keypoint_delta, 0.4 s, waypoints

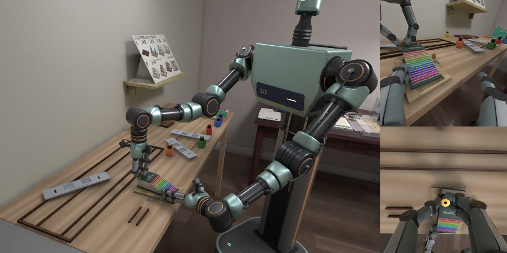R -167 547 804, 0 100 0, 27 0 96, 5, tips 0 -11 145, 12 10 146, -12 11 146. L -2 583 776, -50 21 84, 86 0 51, 126, tips 0 75 145, 12 -74 147, -12 -75 146. Base. Camera 615, 2 39 92, 100 -5 0

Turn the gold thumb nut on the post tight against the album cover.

R499500500495501507505501492t500510495i500492497m500491496 L500500500501500500501500501t500500500i500501500m500501501 B500500500
